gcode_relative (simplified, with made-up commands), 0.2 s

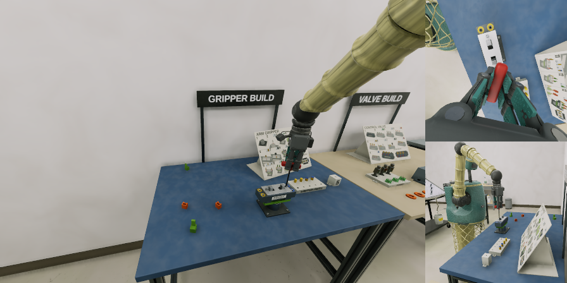R 653 -357 232, 1 0 -100, 93 -37 1, 19. Base. Camera 143 -3 559, 92 -3 -39, -3 -100 0

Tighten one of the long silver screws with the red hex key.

G91 G1 X0.0 Y-0.1 Z0.0 A-0.2 B0.1 C-3.5 S0.0
